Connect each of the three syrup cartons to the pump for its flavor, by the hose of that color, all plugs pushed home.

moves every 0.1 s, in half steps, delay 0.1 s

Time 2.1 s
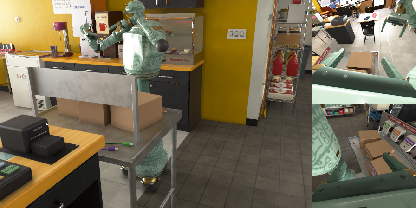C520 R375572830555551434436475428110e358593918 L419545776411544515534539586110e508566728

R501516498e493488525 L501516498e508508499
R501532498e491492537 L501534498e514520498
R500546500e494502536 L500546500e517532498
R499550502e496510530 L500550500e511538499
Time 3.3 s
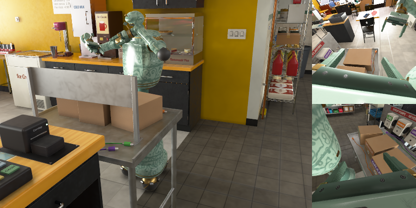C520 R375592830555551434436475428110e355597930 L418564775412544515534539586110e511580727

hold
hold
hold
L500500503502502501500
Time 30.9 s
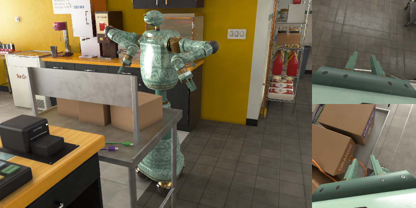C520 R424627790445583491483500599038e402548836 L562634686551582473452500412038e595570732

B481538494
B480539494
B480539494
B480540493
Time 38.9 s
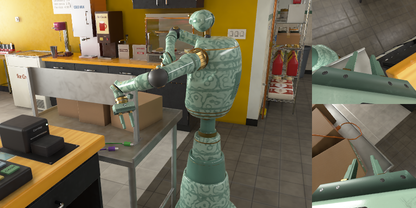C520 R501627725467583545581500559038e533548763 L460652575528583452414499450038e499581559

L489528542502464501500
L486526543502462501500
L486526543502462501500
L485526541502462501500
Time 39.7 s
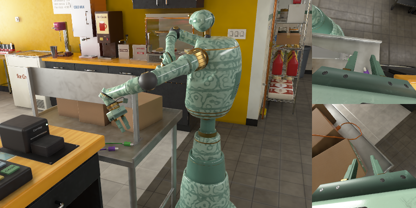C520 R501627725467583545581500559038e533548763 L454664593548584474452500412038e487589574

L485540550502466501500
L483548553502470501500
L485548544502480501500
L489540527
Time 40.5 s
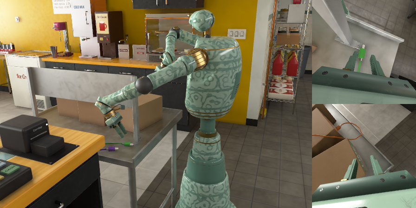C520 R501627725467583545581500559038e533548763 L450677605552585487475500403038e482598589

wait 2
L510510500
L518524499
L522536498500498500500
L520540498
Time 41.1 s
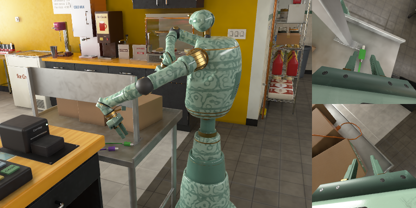C520 R501627725467583545581500559038e533548763 L452679605552585487475500403038e482599588

L513540500
L504538501
L502530501
L502524501
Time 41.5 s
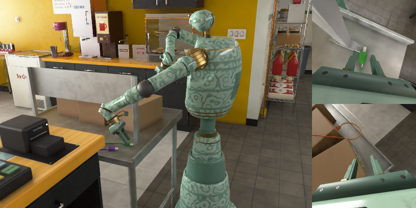C520 R501627725467583545581500559038e533548763 L454688605552585487476500403038e483604590

L500516500
L500512500
hold
hold
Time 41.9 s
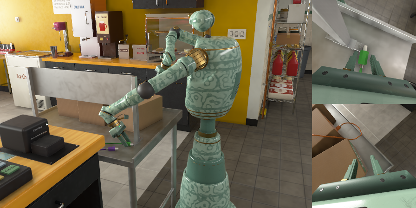C520 R501627725467583545581500559038e533548763 L454692605552585487476500403038e484606593

hold
L500500500499500502462
hold
hold
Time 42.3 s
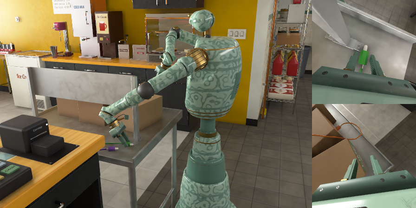C520 R501627725467583545581500559038e533548763 L454692605552585487476500403023e484606593

hold
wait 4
L503476500
L504454495e498464465
L514438476
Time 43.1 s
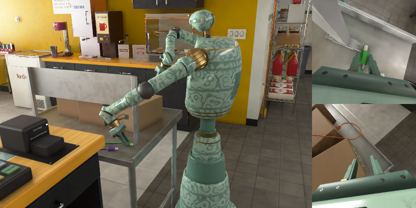C520 R501627725468583545581500559038e533548763 L454691605551585487476500403023e484605591

L531438458
L550448445
L562462442
L575476448
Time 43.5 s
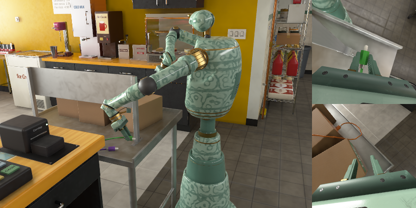C520 R501627725468583545581500559038e533548763 L459679598550585487476499403023e487595577

L582486458
L589492469
L594496476501500498500
L596500480501506498500
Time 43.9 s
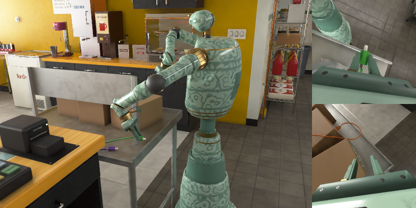C520 R501627725468583545581500559038e534548763 L476675589551585487476499403023e498589562

L595500481501514498500
L595500481500520497500
L595500481498522499500
L594500486500524500500
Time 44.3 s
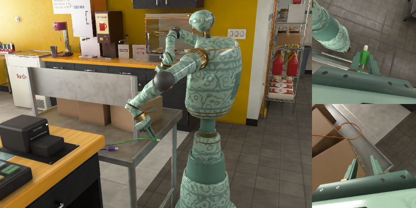C520 R501627725468583545581500559038e533548763 L495675585550585483467500405023e507584554

L594502491500524500500
L594502498501522498500
L590502503501518498500
L573502508500512500500
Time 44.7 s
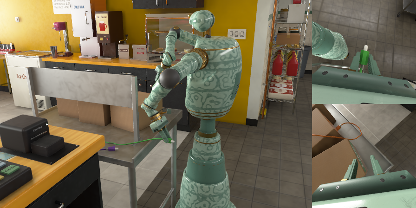C520 R501627725468583545581500559038e533548763 L515676583546585474452500412023e513580550

L555502508
L531500507
L512500502
hold
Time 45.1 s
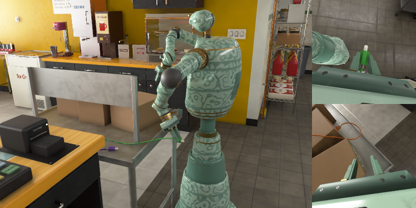C520 R501627725467583545581500559038e533548763 L526677584544585472447499415023e514580549

hold
hold
hold
B499503505
B498508514
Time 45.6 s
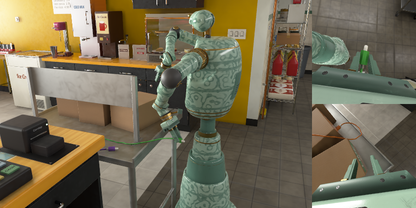C520 R501627725467583545581500559038e533548763 L526677584545585472447500415023e514580549

L501500498 B497515524
B496521534
B495527543
B493532550
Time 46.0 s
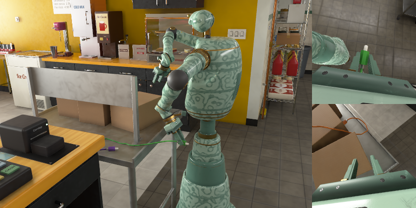C520 R496627712464583542576500565038e527548755 L532677573547585475454499411023e520580539

B492536557
B491538563
B490541567
B489543569
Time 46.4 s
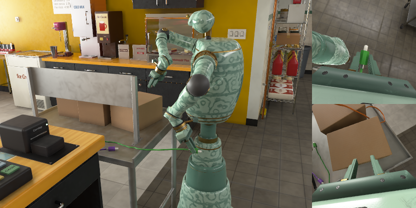C520 R487627682458583536564500577038e511548730 L546677551550585484470500405023e540580517

B489544571
B489543570
B490542568
B491540564
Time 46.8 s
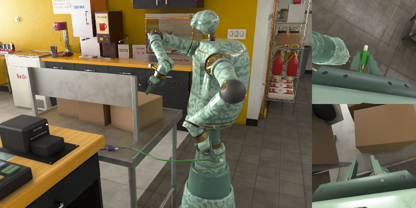C520 R485627644451583527547500588038e498548697 L569677528552585494489500401023e569580493

B492536559
B492532553
B493528546
B495523537
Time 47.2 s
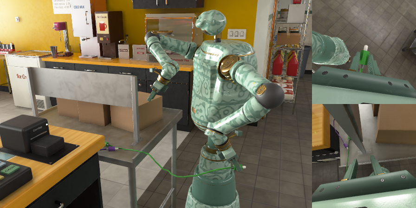C520 R488627613447583518532500595038e492548666 L590677513553585503506500400023e597580478

B497517527
B498511517
B499505508
hold
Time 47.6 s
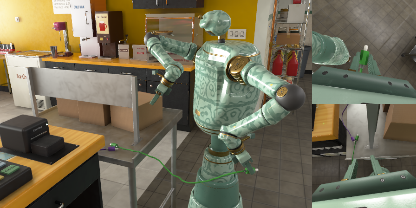C520 R491627600446583514525500597038e492548651 L600677507552585507513500401023e612580473

hold
hold
hold
hold
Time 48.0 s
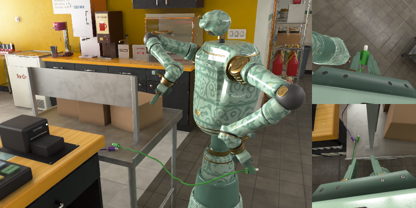C520 R491627601446583514525500597038e492548650 L600677508552585507513500401023e612580473

hold
hold
R487514494 L507500498
R472530487500502500500 L514500496
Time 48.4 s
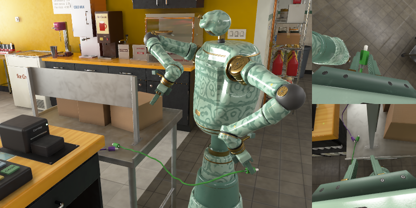C520 R491627601446583514525500597038e492548650 L600677508552585507513500401023e612580473

R457552483502508501500 L520500491
R448568481500516503500 L527502489
R445582482501520506500 L535502485
R447588483501522506500 L539502483
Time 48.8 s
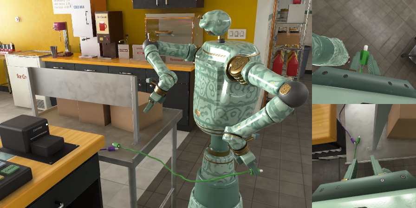C520 R481639597447582519533499595038e490557647 L605677505552585507513500401023e615578473

R447590483501522506500 L542502483
R447588486501524506500 L538502485
R444588486499522504500 L533502488
R443588485499520504500 L527502489
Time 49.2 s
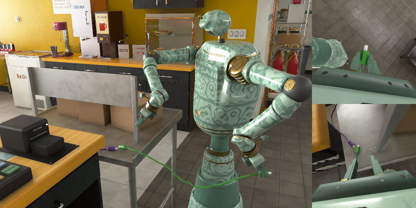C520 R470658594448580530548499588038e490572640 L613678502552585507513500401023e619573474

R444586483499516504500 L520500491
R451580481 L513500493
R463564486499502502500
R475548493
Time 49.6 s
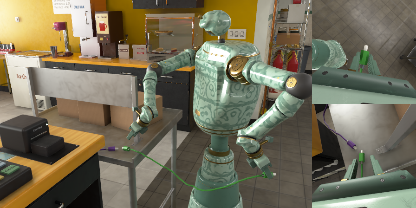C520 R459675591449579535556499583038e495589633 L617678500552585506513500401023e621571475

R487524497
hold
R501500498
L502500501
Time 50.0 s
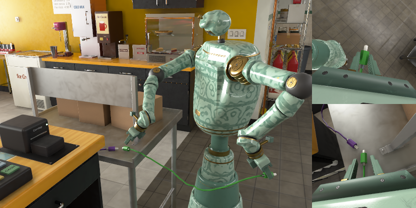C520 R457679591449579535556500583038e498595630 L617678500553585506513500401023e621571475

hold
hold
hold
R493502502497502495503
R486508504493502489500
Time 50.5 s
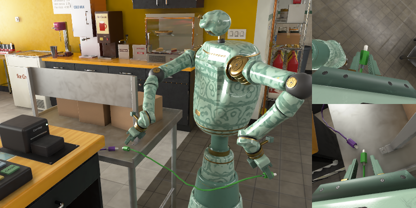C520 R457680591449579534556500583038e498595631 L617678500553585506513500401023e621571475

R485510506488502486500
R488512506487502482500
R488512506484502479500
R489514504485502477500
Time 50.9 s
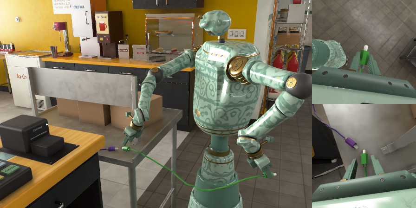C520 R454682592459587528557500582041e496596634 L617678500553585506513500401023e621571475

R492516504484502479500
R493520502487502482500
R496526502492500488500
R497530500497500495500
